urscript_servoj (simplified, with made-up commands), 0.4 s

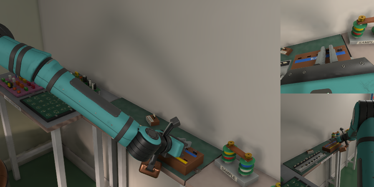R joints 12 34 88 81 53 68, 1039 -35 67, 60 68 -43, 74 -67 -1, 14. Base. Camera 959 -1019 764, -7 88 -46, 100 8 1
servoj([0.2170, 0.5965, 1.5314, 1.4153, 0.9256, 1.1843])
rq_move(223)
set_base([0.000, 0.000, 0.0000])

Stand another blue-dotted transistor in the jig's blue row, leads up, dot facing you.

servoj([0.2150, 0.6039, 1.5386, 1.4382, 0.9215, 1.1527])
rq_move(232)
set_base([0.000, 0.000, -0.0002])
